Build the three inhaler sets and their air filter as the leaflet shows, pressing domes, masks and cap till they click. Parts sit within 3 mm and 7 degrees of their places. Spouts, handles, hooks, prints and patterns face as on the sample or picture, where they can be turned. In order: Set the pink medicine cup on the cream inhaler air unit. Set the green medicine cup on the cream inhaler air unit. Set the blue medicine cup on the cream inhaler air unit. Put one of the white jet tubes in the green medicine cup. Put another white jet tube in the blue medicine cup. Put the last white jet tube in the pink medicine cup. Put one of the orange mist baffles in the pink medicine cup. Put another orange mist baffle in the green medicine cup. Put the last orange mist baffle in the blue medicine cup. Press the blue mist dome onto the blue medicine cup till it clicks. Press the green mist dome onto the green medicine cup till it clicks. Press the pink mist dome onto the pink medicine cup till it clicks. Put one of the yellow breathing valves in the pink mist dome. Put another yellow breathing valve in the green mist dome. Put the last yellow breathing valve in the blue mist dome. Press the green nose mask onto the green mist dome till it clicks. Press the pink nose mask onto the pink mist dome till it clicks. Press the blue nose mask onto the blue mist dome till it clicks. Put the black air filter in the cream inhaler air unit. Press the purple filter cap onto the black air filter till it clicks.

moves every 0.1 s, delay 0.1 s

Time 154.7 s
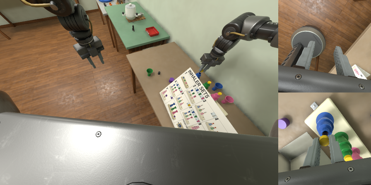C562 R612628363501600500600499492019e624536307 L444595343500600500576500565040e392507316

L503499500
hold
hold
hold
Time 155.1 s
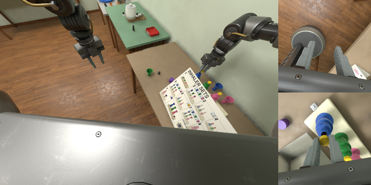C562 R612628363500600501600500491019e624536306 L444594343500600500576500565040e391507316

hold
hold
hold
R502507499
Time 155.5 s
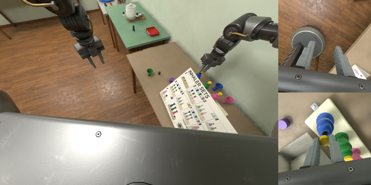C562 R613628363500600501600500491019e624536306 L444594343500600500576500565040e392507316

R502514499
R501516500
R500512501
R500507500
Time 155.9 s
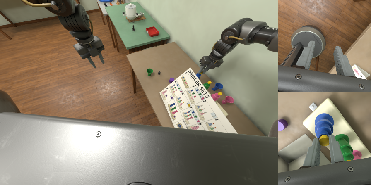C562 R613633363500600500600500491019e624539307 L444594343500600500576500565040e392507316

hold
hold
R500501500500500500516
R500501500
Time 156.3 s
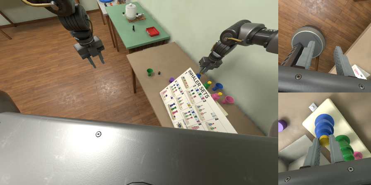C562 R613634363500600501600500491019e624540307 L444594343500600500576500565040e392507316

hold
hold
hold
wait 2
R495490501
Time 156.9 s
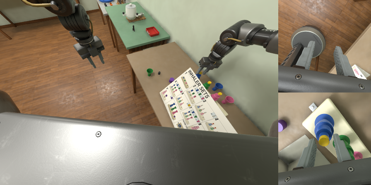C562 R613635363500600501600500491035e624540307 L444594343500600500576500565040e392507316

R489481503501500500540
R476478508502500500540
R464483511502500500540
R453496515503500499540
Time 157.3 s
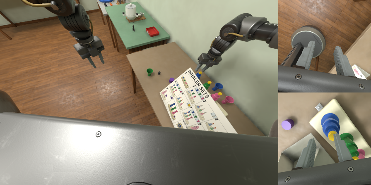C562 R606628365500600502600500491045e623537307 L444594343500600500576500565040e391507316

R448508517503500499500
R446517517503500500500
R447518517504500500500
R447519516504500500500
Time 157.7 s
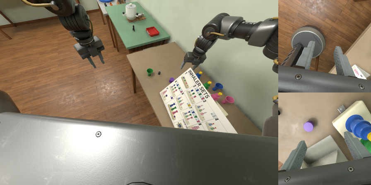C562 R586631371501600506600500491077e612539314 L444594343500600500576500565040e392507316

R448518516504500500500
R448519517504500500500e458512517
R447519517504500500500e455513515
R447519517504500500500
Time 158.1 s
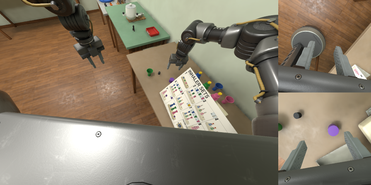C562 R564639378501599512600500491077e596545322 L444594343500600500576500565040e392507316

R447519517504500500500
R449519516504500499500
R449519516504500499500
R453517515504500500500
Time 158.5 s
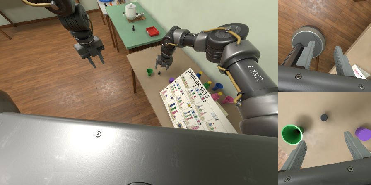C562 R542647384502599517600500491077e576552326 L444594343500600500576500565040e392507316

R457516513503499500500
R466513511
R474510508502500500500
R486505505
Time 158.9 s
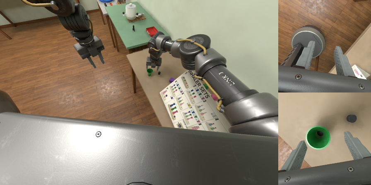C562 R526653389501598520600500492077e553561325 L444594343500600500576500565040e392507316

hold
hold
hold
hold
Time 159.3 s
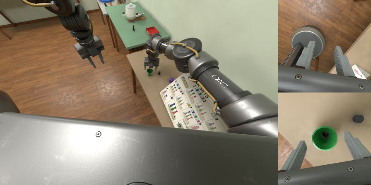C562 R524654390501598521600500491077e547563324 L444594343500600500576500565040e392507316

R500512501
R499522501
R499523501
R500515501
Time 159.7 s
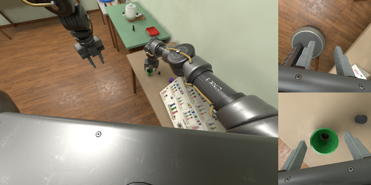C562 R524660390501598521600500491077e544568322 L444594343500600500576500565040e392507316

R500507501
hold
R500500500
R500500500501500500469
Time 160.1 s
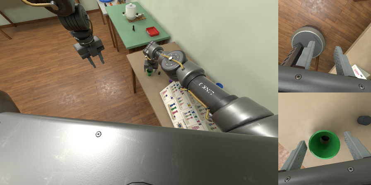C562 R523663391501598521600500491077e539573320 L444594343500600500576500565040e392507316

R500500500
R500499500500500500500
hold
hold
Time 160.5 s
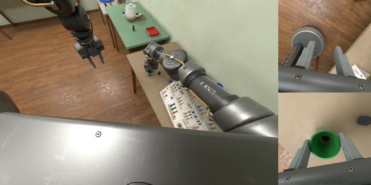C562 R523663391501598521600500492056e540572320 L444594343500600500576500565040e392507316

R501500500
hold
hold
R506492499
R513483498
